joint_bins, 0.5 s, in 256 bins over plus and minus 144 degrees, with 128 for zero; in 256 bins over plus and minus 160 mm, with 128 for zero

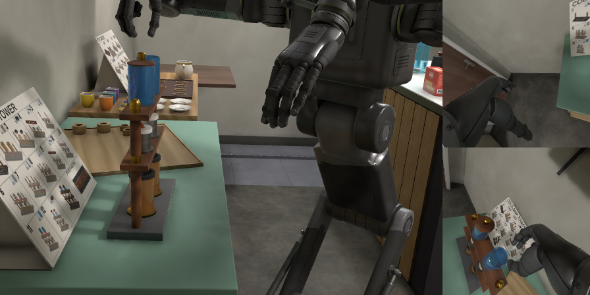R joints 91 65 -63 120 71 -96 60, 436 -286 422, 1 2 -100, 99 -17 0, 32, tips 15 23 124, 24 70 125, 6 70 125, -10 40 66, -21 40 59. L joints 114 49 -110 109 71 -66 66, 512 200 344, 0 0 -100, -100 0 0, 96, tips 15 12 123, 21 -106 124, 4 -106 125, -13 -107 122, -28 -104 102. Torso joints 378. Base. Camera 1139 633 528, -70 -65 -31, -69 72 4

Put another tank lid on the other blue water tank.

125 148 132 134 134 132 122 85 128 128 128 128 128 128 128 128 128 128 128 128 128 128 128 128 128 128 128 128 128 128 255 128 128 128 128 128 128 128 128 128 128 128 128 128 128 128 128 128 128 128
